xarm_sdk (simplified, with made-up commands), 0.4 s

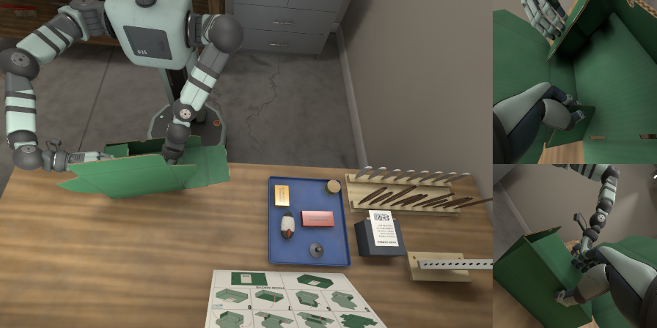R 570 -52 907, -2 45 -89, -27 86 44, 58, tips 12 4 105, 18 74 106, 4 75 106, -11 75 102. L 558 130 862, 10 16 -98, -71 70 4, 0, tips 15 -33 103, 18 -43 106, 2 -40 103, -9 -38 101. Base. Camera 857 367 1687, -41 3 -91, -9 99 7
right.set_servo_cartesian([569.5, -52.4, 907.1, 153.9, 6.1, -165.4])
right.set_gripper_position(616)
right.move_thumb(12.3, 3.6, 104.6)
right.move_index(17.9, 74.3, 105.8)
right.move_middle(3.7, 74.8, 105.5)
right.move_ring(-10.6, 75.5, 102.4)
left.set_servo_cartesian([558.4, 130.1, 861.6, 177.6, 10.5, -135.0])
left.set_gripper_position(0)
left.move_thumb(14.9, -32.8, 102.7)
left.move_index(17.9, -42.5, 105.6)
left.move_middle(2.4, -39.9, 103.5)
left.move_ring(-9.3, -37.8, 101.1)
base.move(0.0, 0.0, 0.0)

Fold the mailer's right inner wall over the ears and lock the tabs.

right.set_servo_cartesian([570.8, -53.7, 908.1, 146.7, 6.1, -165.2])
right.set_gripper_position(452)
right.move_thumb(12.7, 11.0, 104.5)
right.move_index(17.3, 72.3, 105.6)
right.move_middle(3.8, 72.9, 104.6)
right.move_ring(-10.6, 70.5, 102.3)
left.set_servo_cartesian([558.2, 130.0, 860.4, 177.4, 10.5, -135.0])
left.move_thumb(19.2, -68.4, 79.5)
left.move_index(14.3, -16.4, 90.3)
left.move_middle(4.6, -31.4, 98.3)
left.move_ring(-9.3, -35.7, 100.0)
base.move(-0.1, 0.0, 0.0)
